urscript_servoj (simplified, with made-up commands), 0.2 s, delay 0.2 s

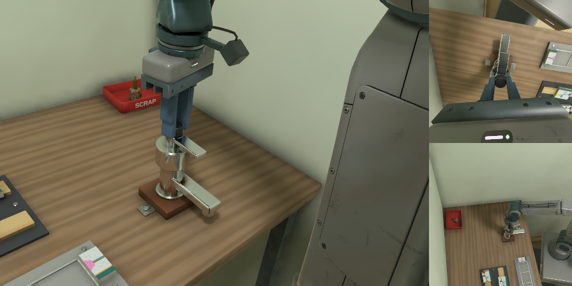R joints 16 -1 16 112 0 69 148, 431 -1 151, 1 0 -100, -52 86 -1, 25. Torso joints 393. Camera -28 205 452, 72 -44 -54, -45 -88 12
servoj([0.2796, -0.0222, 0.2724, 1.9573, 0.0041, 1.1998, 2.5878])
rq_move(198)
set_torso([0.393])

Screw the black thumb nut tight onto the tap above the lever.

servoj([0.2643, -0.0199, 0.2563, 1.9554, 0.0071, 1.1993, 1.9326])
rq_move(163)
